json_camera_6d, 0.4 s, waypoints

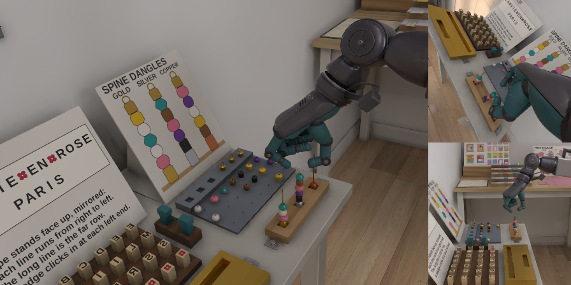R 147 44 687, 15 87 47, -98 7 18, 10, tips 18 27 105, 18 68 106, 7 34 79, -8 29 71, -18 31 62. Base. Camera 1300, -11 -85 -51
{"arm": {"position": [0.147, 0.044, 0.687], "rotation": [-0.128, 0.487, -0.864, -0.981, 0.067, 0.183], "gripper": 0.010, "thumb": [0.018, 0.027, 0.105], "index": [0.018, 0.068, 0.106], "middle": [0.007, 0.034, 0.079], "ring": [-0.008, 0.029, 0.071], "little": [-0.018, 0.031, 0.062]}, "base": [0.000, 0.000, 0.000]}

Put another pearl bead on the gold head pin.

{"arm": {"position": [0.145, 0.027, 0.676], "rotation": [-0.129, 0.486, -0.864, -0.981, 0.067, 0.183], "gripper": 0.013, "thumb": [0.017, 0.025, 0.104], "index": [0.017, 0.070, 0.106], "middle": [0.006, 0.036, 0.086], "ring": [-0.008, 0.030, 0.076], "little": [-0.018, 0.032, 0.070]}, "base": [0.000, 0.000, 0.000]}
